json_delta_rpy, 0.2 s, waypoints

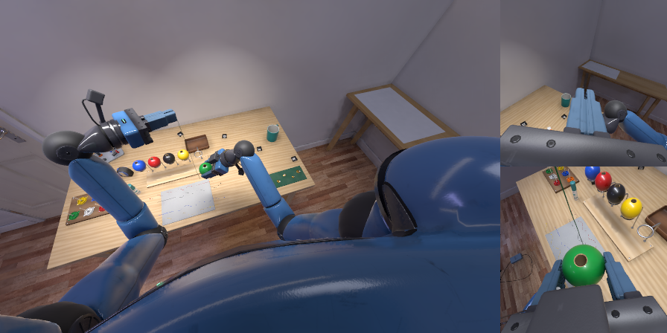R 509 40 1077, 28 70 -66, 93 -37 0, 59. L 514 74 1380, 38 -91 -17, -92 -39 0, 2. Base. Camera 95 -22 1704, 50 -17 -85, -32 -95 0

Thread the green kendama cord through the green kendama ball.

{"right": {"position": {"x": -1.3, "y": -2.6, "z": -1.0}, "grip": 0.52}, "left": {"grip": 0.00}, "base": {"forward": 0.0, "left": -0.1, "turn_left": 0.0}}
